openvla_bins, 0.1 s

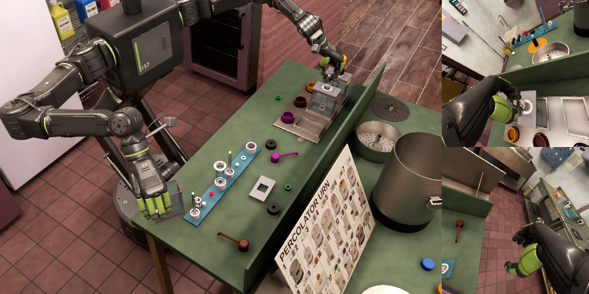R -156 139 973, 1 69 72, 47 64 -61, 50, tips 15 14 124, 21 79 125, 4 80 125, -12 80 122, -27 82 109. L 408 -270 1454, 1 69 73, -100 -4 6, 14, tips 15 -33 124, 24 -62 126, 6 -62 125, -10 -43 56, -22 -42 51. Base. Camera 1066, -1 -69 -73

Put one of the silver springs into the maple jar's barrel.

128 128 128 128 128 128 134 128 128 128 128 128 128 128 128 128 128 128 128 128 128 128 129 129 130 128 128 128 1 128 129 128 128 127 128 128 127 128 128 128 128 128 128 128 128 128 128
